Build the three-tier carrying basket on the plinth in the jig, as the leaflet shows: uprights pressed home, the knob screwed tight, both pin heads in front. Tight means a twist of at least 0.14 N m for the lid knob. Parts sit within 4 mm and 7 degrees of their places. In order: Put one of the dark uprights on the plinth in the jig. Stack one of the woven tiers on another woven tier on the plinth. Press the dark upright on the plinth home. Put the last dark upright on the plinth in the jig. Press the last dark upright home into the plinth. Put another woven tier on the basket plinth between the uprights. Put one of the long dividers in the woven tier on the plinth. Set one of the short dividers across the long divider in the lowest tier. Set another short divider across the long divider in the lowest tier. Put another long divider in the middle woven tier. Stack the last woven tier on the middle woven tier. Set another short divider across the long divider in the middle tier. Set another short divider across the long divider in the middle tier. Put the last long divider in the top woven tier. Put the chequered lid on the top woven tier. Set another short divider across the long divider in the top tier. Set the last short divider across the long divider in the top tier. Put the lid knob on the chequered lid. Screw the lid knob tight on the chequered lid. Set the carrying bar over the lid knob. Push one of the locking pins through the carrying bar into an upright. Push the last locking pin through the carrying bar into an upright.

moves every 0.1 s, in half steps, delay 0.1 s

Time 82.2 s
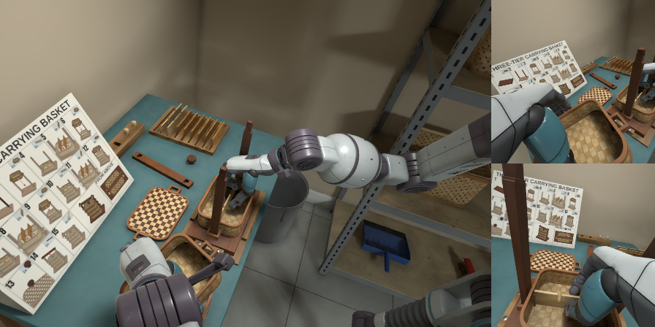C544 R513680397477593472414494551004t521541653i524575655m509555584e654667431 L482652325523594526573500432119t523524647i530383654m506385654e542587193

R500484500m500500503
R500476500m500500503
R500470500
R502474500m500500502
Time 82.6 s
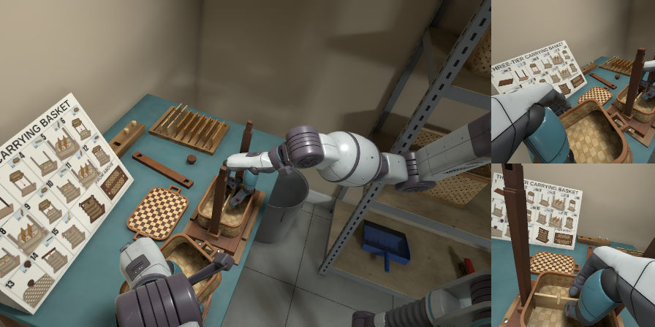C544 R513677397477593472414494551003t521541653i524575655m509555591e653667432 L482652325523594526573500432119t523524647i530383654m506385654e542587193

R500484500
R500492500
hold
hold
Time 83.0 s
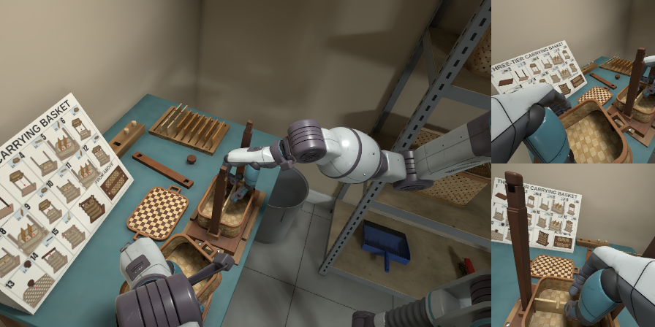C544 R513673397477593472414494551003t521541653i524575655m509555593e651666432 L482652325523594526573500432119t523524647i530383654m506385654e542587193

hold
Re502506490
Re504518464
Re504528440
Re503532430
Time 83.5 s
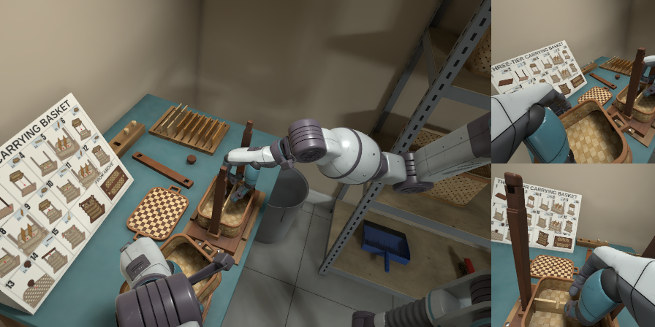C544 R513673397477593472414494551003t521541653i524575655m509555593e651668429 L482652325523594526573500432119t523524647i530383654m506385654e542587193

Re501530429
Re499528429
R500500500e498524427
Re495520428
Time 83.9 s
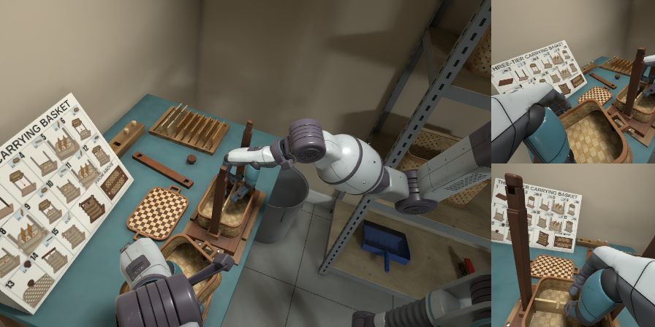C544 R513672397476593472414494551003t521541653i524575655m509555593e651674414 L482652325523594526574500432119t523524647i530383654m506385654e542587193

R500500500
hold
hold
hold
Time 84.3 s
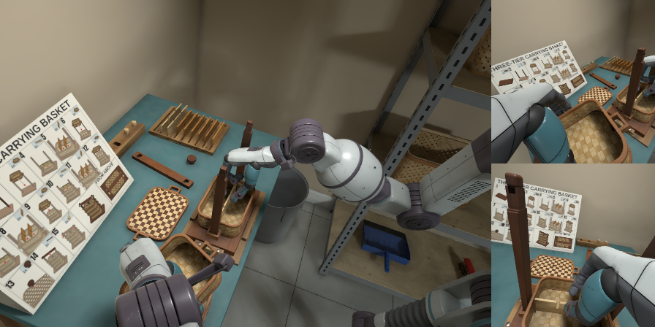C544 R513673397477593472414494551003t521541653i524575655m509555593e651676405 L482652325523594526573500432119t523524647i530383654m506385654e542587193

hold
hold
R494492499504500499500
R486482502509502497500
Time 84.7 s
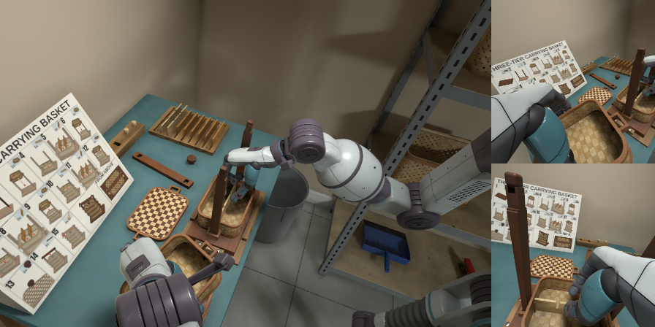C544 R513673397477593472414494551003t521541653i524575655m509555593e651676405 L482652325523594526573500432119t523524647i530383654m506385654e542587193

R473466506513502496500
R462454510517500495500
R452440521522500491500
R448434534524500492500
